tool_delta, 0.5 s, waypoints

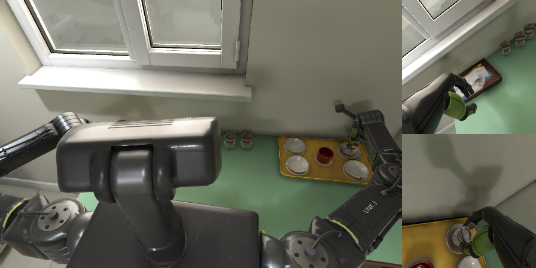R 569 746 661, -4 100 5, 77 0 64, 38, tips 16 18 125, 24 71 126, 6 72 126, -10 43 56, -22 42 51. L -318 639 581, 12 99 -1, -23 2 -97, 21, tips 15 -29 124, 23 -65 126, 7 -65 125, -10 -40 66, -21 -39 60. Base. Camera 819, -3 71 70, 100 5 0

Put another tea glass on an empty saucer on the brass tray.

R500500500500500500527t500488500i500516500m500515500r500498505l500498504 L500500500500500500499t500501500i500499500m500500500r500500500l500500500 B500500500
